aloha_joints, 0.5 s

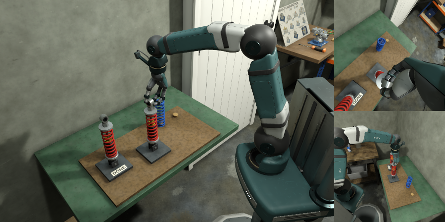R joints 39 12 98 70 108, 451 -277 299, 51 32 -80, -66 -44 -60, 25, tips 15 25 125, 21 63 125, 4 67 125. Torso joints 609. Base. Camera 477 624 928, -8 -79 -60, -99 12 -2
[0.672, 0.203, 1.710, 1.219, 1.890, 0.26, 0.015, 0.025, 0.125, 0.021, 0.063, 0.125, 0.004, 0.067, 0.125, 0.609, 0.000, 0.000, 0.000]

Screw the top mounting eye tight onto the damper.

[0.593, 0.164, 1.761, 1.210, 2.960, 0.11, 0.015, 0.033, 0.123, 0.021, 0.060, 0.124, 0.004, 0.064, 0.125, 0.609, 0.000, 0.000, 0.000]
